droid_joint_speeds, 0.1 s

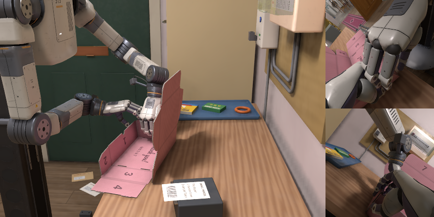R joints 1 3 -81 91 -75 -73 88, 325 135 837, 62 9 -78, 77 11 63, 44, tips 15 18 125, 21 75 125, 4 80 128, -12 76 122, -28 77 110. L joints 34 39 -67 103 65 -69 -54, 380 118 806, 8 22 -97, 29 93 24, 4, tips 16 -37 124, 20 -56 124, 4 -56 123, -12 -55 120, -27 -56 109. Torso joints 795. Base. Camera 564 -1086 1331, -10 94 -34, 99 10 -2

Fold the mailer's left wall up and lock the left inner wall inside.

[-0.01, 0.02, 0.01, 0.09, 0.02, -0.01, -0.07, 0.75, 0.000, 0.000, 0.000, 0.000, 0.000, 0.000, 0.000, 0.000, 0.000, 0.000, 0.000, 0.000, 0.000, 0.000, 0.000, 0.04, -0.08, -0.09, 0.00, -0.25, -0.11, 0.16, 1.00, 0.000, 0.000, 0.000, 0.000, 0.000, 0.000, 0.000, 0.000, 0.000, 0.000, 0.000, 0.000, 0.000, 0.000, 0.000, 0.001, 0.000, 0.000, 0.00]
